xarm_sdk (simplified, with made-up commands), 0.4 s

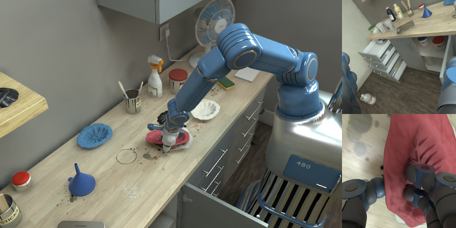R 293 -544 47, -11 -27 -96, -92 -34 21, 10, tips 0 -16 111, 15 16 114, -15 17 114. L 375 95 331, 51 -83 -23, -82 -39 -42, 115, tips 0 72 116, 15 -71 117, -15 -71 117. Camera 1006 -164 912, -67 -34 -66, -46 89 1
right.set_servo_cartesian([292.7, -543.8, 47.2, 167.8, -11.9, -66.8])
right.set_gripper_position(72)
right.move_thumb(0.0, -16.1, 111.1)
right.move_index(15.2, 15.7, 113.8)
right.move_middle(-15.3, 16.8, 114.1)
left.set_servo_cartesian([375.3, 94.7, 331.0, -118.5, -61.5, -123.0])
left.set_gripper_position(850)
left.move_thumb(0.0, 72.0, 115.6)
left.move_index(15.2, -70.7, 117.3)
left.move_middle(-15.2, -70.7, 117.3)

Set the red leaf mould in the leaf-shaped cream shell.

right.set_servo_cartesian([295.7, -540.9, 47.2, 167.8, -11.9, -65.3])
right.set_gripper_position(0)
right.move_thumb(0.0, -13.8, 111.2)
right.move_index(15.2, 11.9, 112.8)
right.move_middle(-15.3, 12.8, 113.1)
left.set_servo_cartesian([375.5, 94.9, 330.9, -118.4, -61.5, -123.1])
